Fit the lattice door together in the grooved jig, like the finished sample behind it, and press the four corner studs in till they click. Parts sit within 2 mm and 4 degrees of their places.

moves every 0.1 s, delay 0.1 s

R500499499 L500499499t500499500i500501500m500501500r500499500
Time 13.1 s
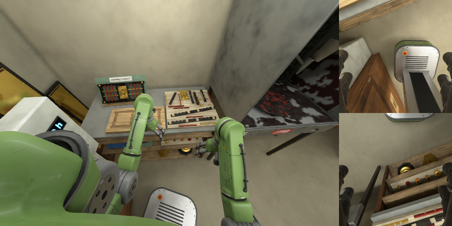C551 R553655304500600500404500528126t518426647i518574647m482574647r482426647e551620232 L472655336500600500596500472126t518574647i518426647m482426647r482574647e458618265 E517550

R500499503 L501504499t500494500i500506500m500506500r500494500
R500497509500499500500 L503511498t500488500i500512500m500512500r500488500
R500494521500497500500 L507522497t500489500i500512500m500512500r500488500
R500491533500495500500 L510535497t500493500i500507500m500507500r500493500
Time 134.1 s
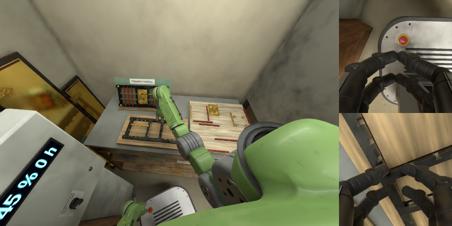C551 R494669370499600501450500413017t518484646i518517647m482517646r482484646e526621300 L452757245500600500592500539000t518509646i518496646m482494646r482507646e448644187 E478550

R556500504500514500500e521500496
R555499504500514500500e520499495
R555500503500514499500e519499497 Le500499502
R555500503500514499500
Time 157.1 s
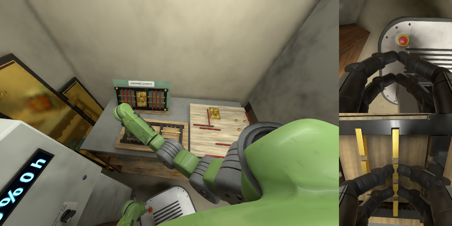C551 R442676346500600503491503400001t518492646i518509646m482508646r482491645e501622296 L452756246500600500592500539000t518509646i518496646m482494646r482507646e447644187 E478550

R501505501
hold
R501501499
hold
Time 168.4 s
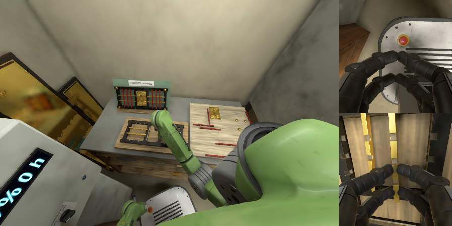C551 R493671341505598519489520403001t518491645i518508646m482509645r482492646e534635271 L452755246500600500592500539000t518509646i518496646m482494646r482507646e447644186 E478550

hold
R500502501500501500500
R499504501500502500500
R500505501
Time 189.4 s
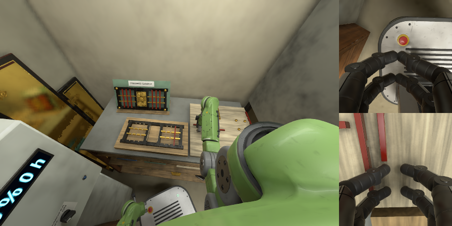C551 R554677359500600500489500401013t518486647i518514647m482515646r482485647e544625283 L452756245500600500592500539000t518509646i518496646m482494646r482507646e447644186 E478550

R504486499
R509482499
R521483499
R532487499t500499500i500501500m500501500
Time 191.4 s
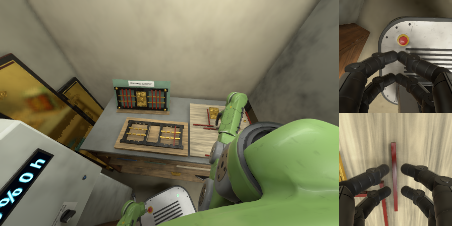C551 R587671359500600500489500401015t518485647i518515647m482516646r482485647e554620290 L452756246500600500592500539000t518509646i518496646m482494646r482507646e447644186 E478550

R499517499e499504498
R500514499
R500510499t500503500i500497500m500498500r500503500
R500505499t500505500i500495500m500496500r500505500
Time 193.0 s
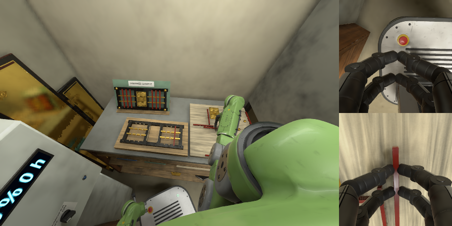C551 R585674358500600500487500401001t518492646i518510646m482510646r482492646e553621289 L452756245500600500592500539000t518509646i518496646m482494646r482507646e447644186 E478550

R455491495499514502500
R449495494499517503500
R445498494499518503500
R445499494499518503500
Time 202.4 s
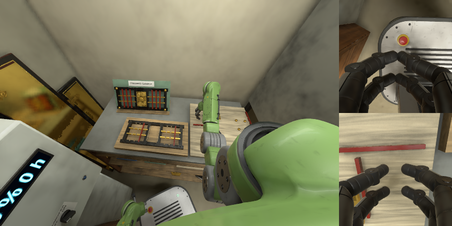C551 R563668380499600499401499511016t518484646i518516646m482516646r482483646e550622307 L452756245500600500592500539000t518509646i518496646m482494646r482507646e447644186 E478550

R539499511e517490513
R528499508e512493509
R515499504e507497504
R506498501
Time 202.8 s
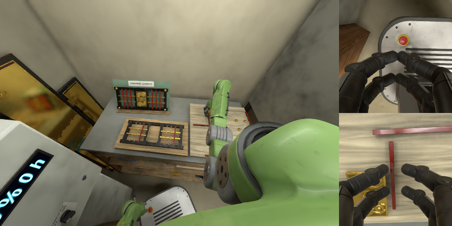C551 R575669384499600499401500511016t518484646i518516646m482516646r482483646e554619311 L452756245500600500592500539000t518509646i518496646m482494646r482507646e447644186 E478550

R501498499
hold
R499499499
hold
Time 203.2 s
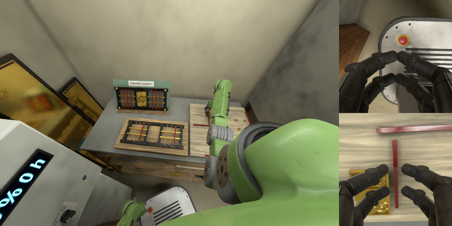C551 R576668384500600499401500511016t518484646i518516646m482516646r482483646e555619311 L452756245500600500592500539000t518509646i518496646m482494646r482507646e447644186 E478550

R500499499501499500500
R501499498501496500500
R502500498500492500500
R503500497500487500500
R504501497500483500500t500499500i500501500
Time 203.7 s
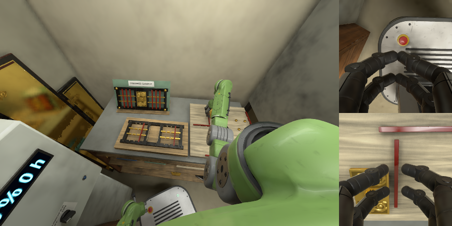C551 R577669384500600500400500505016t518484646i518516646m482516646r482483646e555619311 L452756245500600500592500539000t518509646i518496646m482494646r482507646e447644186 E478550

R505501496500481500500t500503499i500496499m500495499r500505499
R505501496500481500500t500500501i500500501m500500501r500501500
R505500496500481500500t500502500i500496499m500496499r500504499
R505500496500481500500t500499501i500502501m500502501r500498501
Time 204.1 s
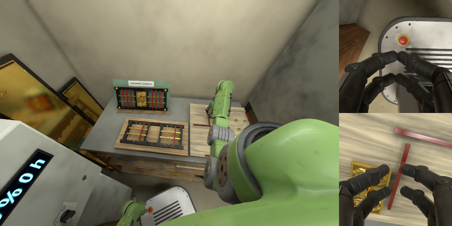C551 R579669383500600500403500476014t518485646i518515646m482514646r482486646e556618310 L452756245500600500592500539000t518509646i518496646m482494646r482507646e447644186 E478550

R505500497500480500500
R505501497500481500500i500502501r500498501
R505501497501481500500m500501500
R505501496501481500500
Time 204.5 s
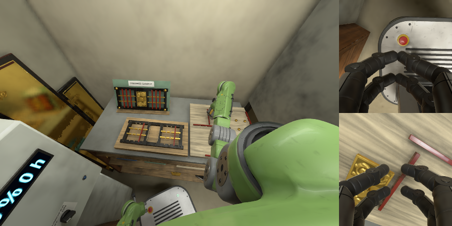C551 R581670382500600499413499450016t518484647i518516647m482515647r482484647e557617309 L452756245500600500592500539000t518509646i518496646m482494646r482507646e447644186 E478550

R505500496500481500500
R505500496500481500500t500501500i500499500r500501500
R505500496500481500500
R505501496500481500500
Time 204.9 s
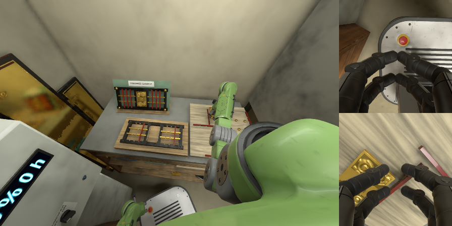C551 R583671381499600500430499428015t518485647i518516647m482516647r482485647e558617308 L452756245500600500592500539000t518509646i518496646m482494646r482507646e447644186 E478550

R506500497500481500500
R505501497501480500500m500499500
R505501497501480500500
R505501496500481499500
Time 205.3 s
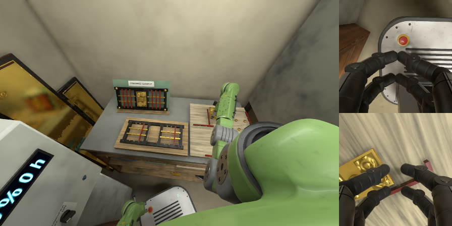C551 R585671380499600500453500412014t518485647i518515647m482515647r482485647e559616308 L452756245500600500592500539000t518509646i518496646m482494646r482507646e447644186 E478550

R505500496500481499500
R505501496500481500500
R504503496500483500500
R504505497500487500500
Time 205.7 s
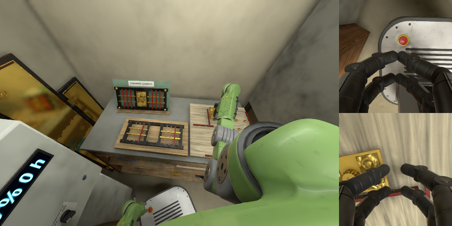C551 R588672378500600500479500402014t518485647i518515647m482515647r482485647e559615307 L452756245500600500592500539000t518509646i518496646m482494646r482507646e447644186 E478550

R502510498500492500500
R501513499
R499513499
R499509500501500500500
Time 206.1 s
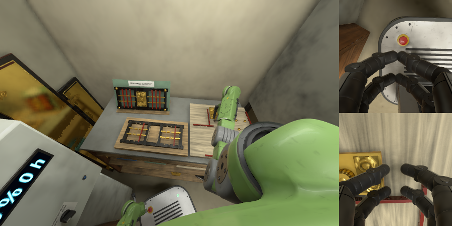C551 R589676378500600499489499401014t518485647i518515647m482515647r482485647e560616307 L452756245500600500592500539000t518509646i518496646m482494646r482507646e447644186 E478550

R500505504
R501501509
R501499513
R501499512
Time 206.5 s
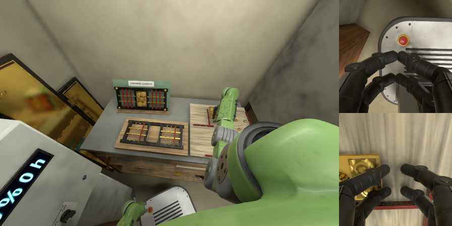C551 R589679381500600500489500401014t518485647i518515647m482515647r482486647e561617310 L452756245500600500592500539000t518509646i518496646m482494646r482507646e447644186 E478550

R501499507
hold
hold
hold
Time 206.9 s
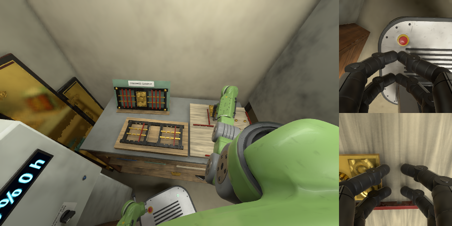C551 R589679383500600500489500401014t518485647i518515647m482515647r482486647e561616312 L452756245500600500592500539000t518509646i518496646m482494646r482507646e447644186 E478550

hold
R499498498
R499496497
R499493497
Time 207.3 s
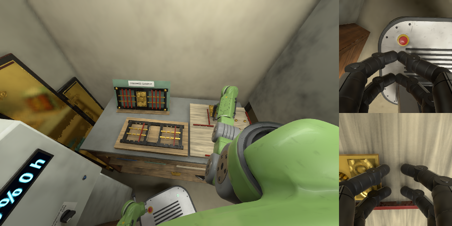C551 R589679383500600500489500401014t518485647i518515647m482515647r482486647e561616312 L452756245500600500592500539000t518509646i518496646m482494646r482507646e447644186 E478550

R500489498
R499484499500502500500
R498480499500506500500
R495482499500514500500e498492501
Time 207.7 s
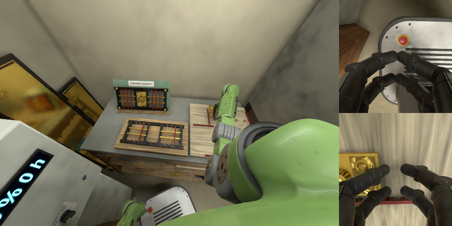C551 R589674383500600500487500401014t518485647i518515647m482515647r482486647e561614311 L452756245500600500592500539000t518509646i518496646m482494646r482507646e447644186 E478550

R493487499500522500500e497496500
R491493499500529500500e496501500
R490496500500533500500t500499500m500501500r500499500
R489497500500535500500
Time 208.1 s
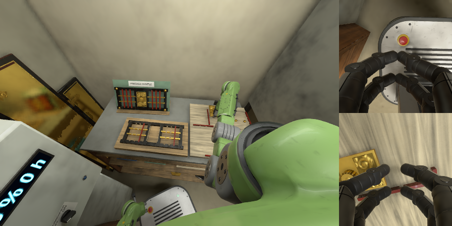C551 R586670383500600500454500411014t518485647i518515647m482515647r482486647e559614311 L452756245500600500592500539000t518509646i518496646m482494646r482507646e447644186 E478550

R488498499499536500500
R489498499499536500500
R489498499500535500500i500501500m500501500r500499500
R489498499500536500500
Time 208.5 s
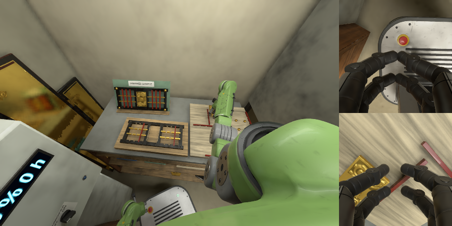C551 R582669383500600500417500445015t518484647i518515647m482515647r482485647e557617310 L452756245500600500592500539000t518509646i518496646m482494646r482507646e447644186 E478550

R489499499500536501500
R490497500500534500500
R491498499500530500500t500499500
R493498499500523500500
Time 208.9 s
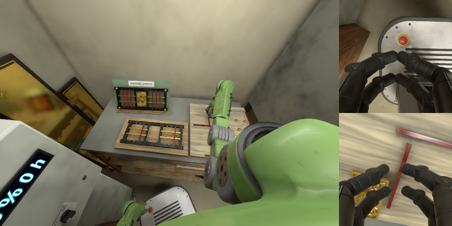C551 R578669383500600500401500486016t518484647i518516647m482516647r482484647e556619310 L452756245500600500592500539000t518509646i518496646m482494646r482507646e447644186 E478550

R495499499500515500500
R497499499500507500500
R499499499
hold
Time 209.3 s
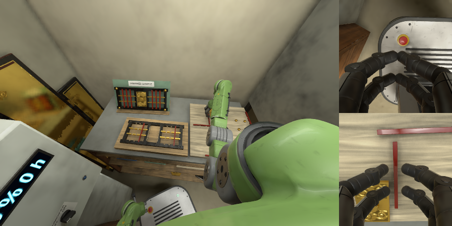C551 R576668383500600500401500510017t518483647i518516647m482516647r482484647e555620310 L452756245500600500592500539000t518509646i518496646m482494646r482507646e447644186 E478550

hold
R500502499
R500506500501501500500
R500511501
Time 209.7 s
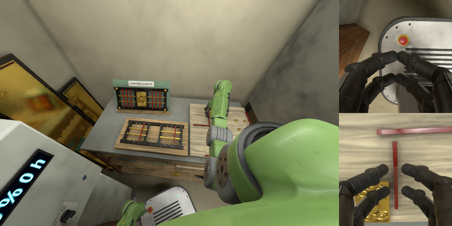C551 R576669383500600500401500510017t518483647i518516647m482516647r482484647e555620310 L452756245500600500592500539000t518509646i518496646m482494646r482507646e447644186 E478550

R500516500
R500517500
R500517499
R500513499
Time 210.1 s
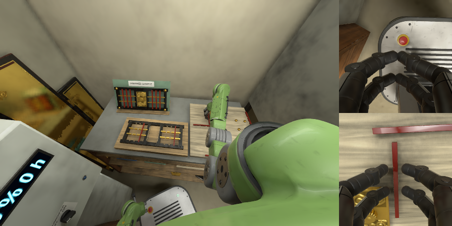C551 R576676384500600500401500511017t518483647i518516647m482516647r482484647e555623310 L452756245500600500592500539000t518509646i518496646m482494646r482507646e447644186 E478550

R500509499t500503500i500497500m500497500r500503500
R500504499t500505500i500495500m500495500r500505500
R499502499t500505500i500495500m500495500r500505500
Rt500505500i500494500m500495500r500505500
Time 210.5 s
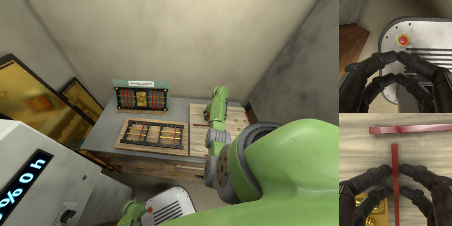C551 R576680384500600500401500511009t518488647i518512647m482513647r482488647e555625310 L452756245500600500592500539000t518509646i518496646m482494646r482507646e447644186 E478550

R500500499t500505500i500495500m500495500r500505500
Rt500503500i500497500m500495500r500506500
Rt500506497i500490496m500491496r500509496
R500500499t500517491i500475486m500476486r500524486
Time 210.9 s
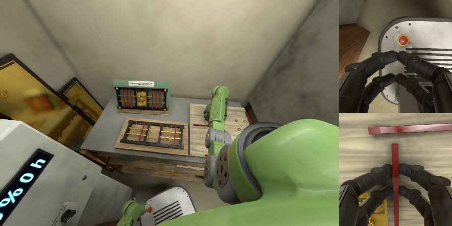C551 R576679384500600501401500511005t518490647i518511647m482511648r482490648e555625310 L452756245500600500592500539000t518509646i518496646m482494646r482507646e447644186 E478550

R500496499t500526484i500463475m500464475r500536475
R499490499t500527483i500461473m500462473r500538473
R495482497m500463474r500537474
R488478495500500501500
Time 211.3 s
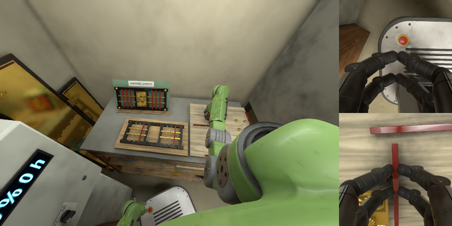C551 R575676383500600501401500511001t518492646i518509646m482509646r482492646e554624309 L452756245500600500592500539000t518509646i518496646m482494646r482507646e447644186 E478550

R476480491
R463486487499500502500
R452492483
R447495481500500503500
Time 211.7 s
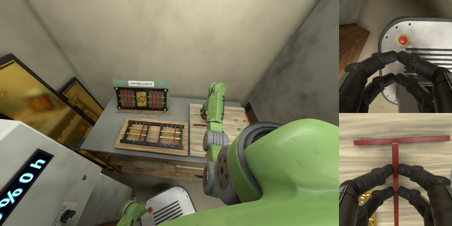C551 R562670379498600500401498511001t518492646i518509646m482509646r482492646e549624305 L452756245500600500592500539000t518509646i518496646m482494646r482507646e447644186 E478550

R445498480e481505479 Le500501500
R445499481499500503500
R445500481499500503500
R445500481499500503500
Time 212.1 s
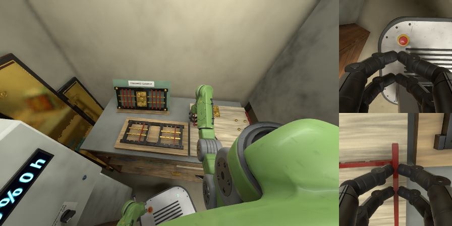C551 R542669372496600501401496511001t518492646i518509646m482509646r482492646e543626298 L452756246500600500592500539000t518509646i518496646m482494646r482507646e447644186 E478550

R445500482499499503500
R444500483500499503500
R444500484500500503500
R444500486500500503500
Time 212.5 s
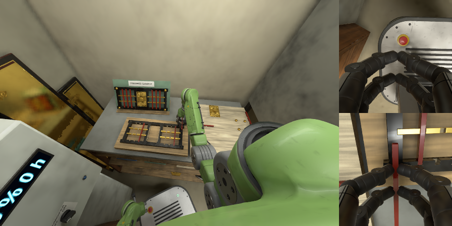C551 R516669364492600501401492511001t518492646i518509646m482509646r482492646e535630292 L452756245500600500592500539000t518509646i518496646m482494646r482507646e447644186 E478550

R444500487499500503500
R444499488500500504500
R444499488
R444500488500500503500
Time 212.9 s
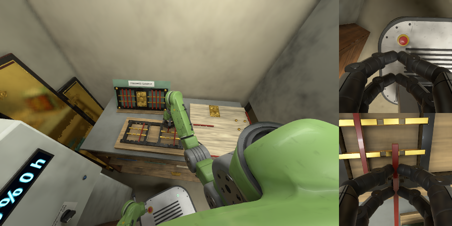C551 R493669359489599501401489511001t518492646i518509646m482509646r482492646e529632291 L452756245500600500592500539000t518509646i518496646m482494646r482507646e447644186 E478550

R444500488500500503500
R444499489500500504500
R444499489
R444499488500500503500e477496506
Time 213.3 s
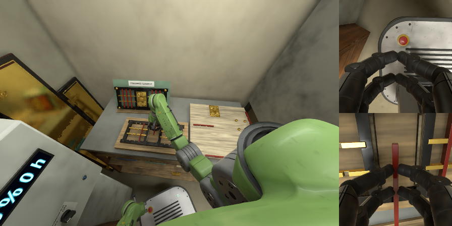C551 R470670354486599500402486511001t518492646i518509646m482509646r482492646e520632294 L452756245500600500592500539000t518509646i518496646m482494646r482507646e447644186 E478550

R444499488500500504500e476494504
R445499488
R447502489500500503500
R451503490501500503500
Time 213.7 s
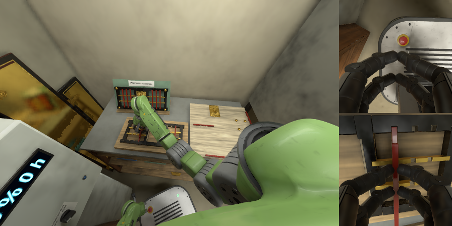C551 R447670349483599499402483511001t518492646i518509646m482509646r482492646e509629296 L452755246500600500592500539000t518509646i518496646m482494646r482507646e447644186 E478550

R463504492501500503500
R476503495
R489501498500500502500
hold
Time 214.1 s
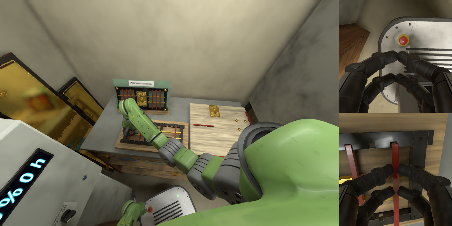C551 R435671347481598500402481511001t518492646i518509646m482509646r482492646e504628297 L452756245500600500592500539000t518509646i518496646m482494646r482507646e448644186 E478550

hold
hold
hold
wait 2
R502499500
